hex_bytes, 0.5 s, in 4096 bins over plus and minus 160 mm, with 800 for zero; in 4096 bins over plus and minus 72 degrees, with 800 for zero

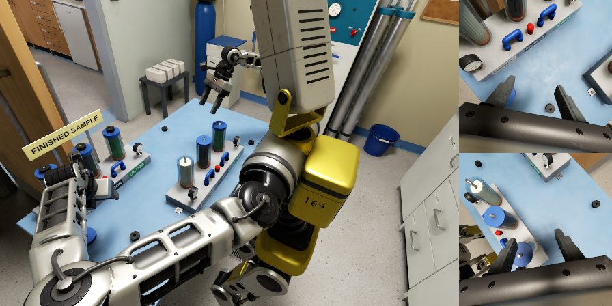R -47 480 822, -37 88 -29, -61 0 80, 67. L -328 574 427, -9 88 46, 98 -1 20, 72. Base. Camera 717, 5 66 75, 100 -8 0

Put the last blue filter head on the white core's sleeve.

84693A8CE74A8029476304B64F4A9480A7F57F858B800800800
